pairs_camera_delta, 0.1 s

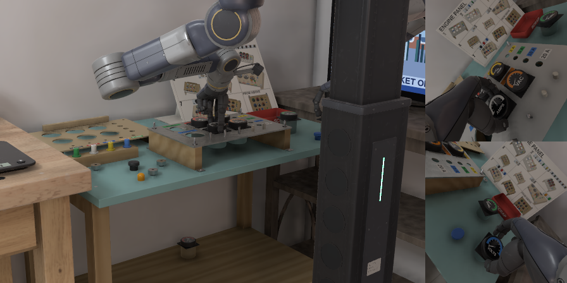R 375 -89 1905, -1 96 27, -84 -16 52, 56, tips 15 13 124, 24 85 126, 6 84 125, -10 40 65, -21 39 58. L 12 -47 1685, -2 96 27, 24 26 -94, 57, tips 16 -11 125, 24 -83 125, 7 -84 125, -10 -43 56, -22 -42 51. Base. Camera 500, 1 -96 -27

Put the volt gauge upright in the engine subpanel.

R: position x=+0 y=+3 z=+1 rotation rx=+0.1 ry=+0.0 rz=+0.0 grip=-21 thumb thumb_x=+0 thumb_y=+9 thumb_z=+0 index index_x=+0 index_y=-11 index_z=+0 middle middle_x=+0 middle_y=-12 middle_z=+0 ring ring_x=+0 ring_y=-1 ring_z=+1 little little_x=+0 little_y=-1 little_z=+1 | L: position x=+0 y=+1 z=+0 rotation rx=-0.2 ry=+0.0 rz=+0.0 grip=+7 thumb thumb_x=+0 thumb_y=+4 thumb_z=+0 index index_x=-1 index_y=-6 index_z=+0 middle middle_x=+0 middle_y=-2 middle_z=+0 ring ring_x=+0 ring_y=+2 ring_z=+4 little little_x=+1 little_y=+2 little_z=+5 | base forward=+0 left=+0 turn_left=+0.0
